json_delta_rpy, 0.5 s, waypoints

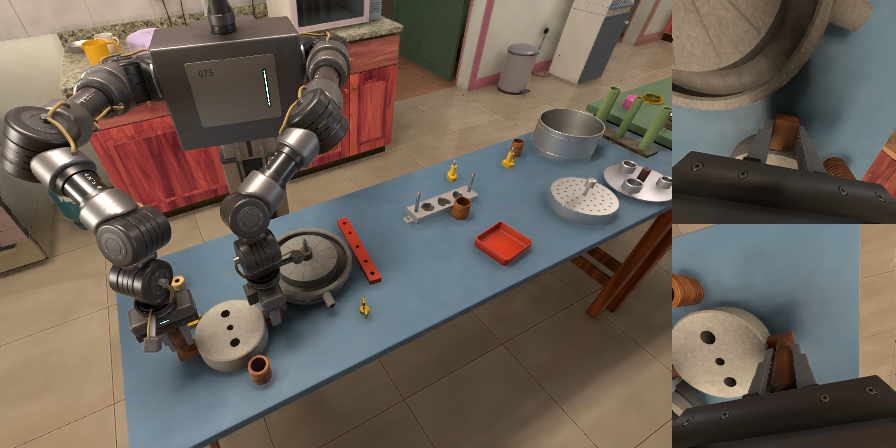R 630 -210 72, 0 0 -100, 21 -98 0, 23. L 591 -18 36, 0 0 -100, 98 20 0, 30. Base. Camera 1101 12 762, -71 17 -68, 26 97 -2

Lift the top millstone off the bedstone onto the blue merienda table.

{"right": {"position": {"x": -1.3, "y": 1.2, "z": -1.1}, "rotation": {"roll": 0.2, "pitch": 0.1, "yaw": -0.3}, "grip": 0.48}, "left": {"position": {"x": 0.0, "y": 0.0, "z": -2.0}, "rotation": {"roll": 0.1, "pitch": 0.2, "yaw": 0.0}, "grip": 0.51}, "base": {"forward": 0.0, "left": 0.0, "turn_left": -0.1}}
